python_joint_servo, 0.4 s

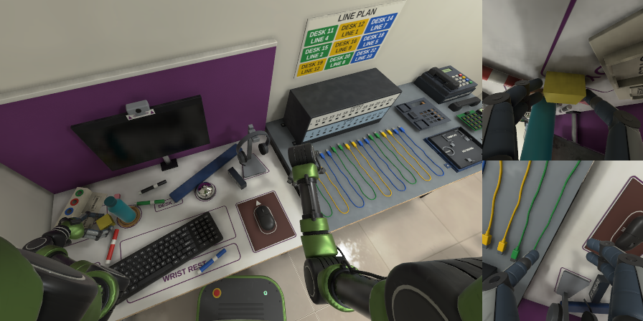R joints -4 5 98 -26 -72 -139, 552 -235 885, 0 -1 -100, -81 59 -1, 72, tips 0 -45 145, 12 44 147, -12 44 147. L joints 69 13 60 58 -60 142, 385 569 774, 42 -49 -76, 75 66 0, 59, tips 0 38 145, 12 -38 146, -12 -38 146. Torso joints 697. Base. Head 0 57. Camera 103 2 1689, 54 0 -84, 0 -100 0
right.servo_j([-0.069, 0.090, 1.708, -0.459, -1.256, -2.419])
right.gripper.move(0.072)
right.move_thumb(0.000, -0.045, 0.145)
right.move_index(0.012, 0.044, 0.147)
right.move_middle(-0.012, 0.044, 0.147)
left.servo_j([1.207, 0.228, 1.045, 1.013, -1.053, 2.485])
left.gripper.move(0.059)
left.move_thumb(0.000, 0.038, 0.145)
left.move_index(0.012, -0.038, 0.146)
left.move_middle(-0.012, -0.038, 0.146)
torso.move(0.697)
base.move(0.000, 0.000, 0.000)
head.move(0.000, 0.996)

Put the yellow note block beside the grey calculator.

right.gripper.move(0.073)
right.move_thumb(0.000, -0.046, 0.145)
right.move_index(0.012, 0.045, 0.147)
left.servo_j([1.207, 0.227, 1.046, 1.013, -1.052, 2.485])
left.gripper.move(0.043)
left.move_thumb(0.000, 0.029, 0.145)
left.move_index(0.012, -0.030, 0.146)
left.move_middle(-0.012, -0.030, 0.146)
head.move(0.001, 0.996)
